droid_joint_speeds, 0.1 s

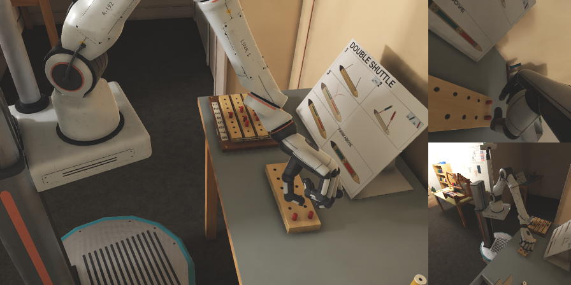R joints 32 32 122 -122 36 100, 476 -405 68, -26 -37 -89, 72 -69 7, 9, tips 24 45 155, 25 89 156, 9 62 105, -14 57 93, -30 55 85. Torso joints 578. Camera -36 -864 834, 35 67 -66, 89 -46 2

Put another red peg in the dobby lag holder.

[0.02, 0.25, -0.12, -0.22, 0.05, 0.21, 0.93, 0.000, 0.000, 0.000, 0.000, 0.000, 0.000, 0.000, 0.000, 0.000, 0.000, 0.000, 0.000, 0.000, 0.000, 0.000, 0.000]
